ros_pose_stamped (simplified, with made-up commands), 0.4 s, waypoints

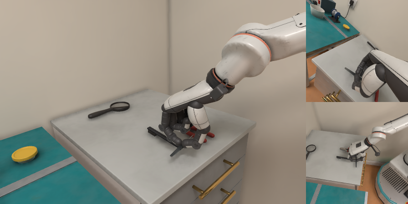R 286 515 34, 1 0 -100, 56 83 0, 0, tips 24 56 154, 26 77 156, 9 62 98, -14 58 87, -31 57 79. Camera -219 565 364, 93 5 -37, 3 -100 -4
pose: {position: {x: 0.2859, y: 0.5154, z: 0.0341}, orientation: {x: 0.295, y: 0.955, z: 0.001, w: 0.004}}
gripper: {position: 0.0000}
thumb: {thumb_x: 0.0244, thumb_y: 0.0556, thumb_z: 0.1543}
index: {index_x: 0.0263, index_y: 0.0772, index_z: 0.1562}
middle: {middle_x: 0.0092, middle_y: 0.0623, middle_z: 0.0983}
ring: {ring_x: -0.0139, ring_y: 0.0579, ring_z: 0.0872}
little: {little_x: -0.0305, little_y: 0.0568, little_z: 0.0789}

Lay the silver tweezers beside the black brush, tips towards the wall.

pose: {position: {x: 0.2935, y: 0.5529, z: 0.0373}, orientation: {x: 0.090, y: 0.996, z: -0.001, w: 0.002}}
thumb: {thumb_x: 0.0252, thumb_y: 0.0586, thumb_z: 0.1531}
index: {index_x: 0.0273, index_y: 0.0740, index_z: 0.1551}
middle: {middle_x: 0.0091, middle_y: 0.0623, middle_z: 0.0986}
ring: {ring_x: -0.0141, ring_y: 0.0580, ring_z: 0.0875}
little: {little_x: -0.0301, little_y: 0.0567, little_z: 0.0788}
